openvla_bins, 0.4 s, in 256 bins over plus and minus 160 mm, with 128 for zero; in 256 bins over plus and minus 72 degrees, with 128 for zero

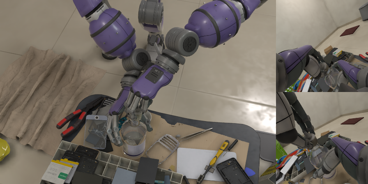R -12 121 1114, 40 92 -2, -86 37 -35, 84, tips 15 -3 124, 21 96 126, 4 96 125, -12 97 122. L -5 52 1048, -24 81 54, 59 -32 74, 24, tips 15 -26 124, 23 -65 125, 5 -65 125, -10 -43 55. Camera 1268, 2 -65 -76

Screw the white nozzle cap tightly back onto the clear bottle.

128 128 128 128 128 128 222 128 128 128 128 128 128 128 128 128 128 128 128 125 131 126 132 130 126 25 128 128 128 128 128 128 128 128 128 128 128 128
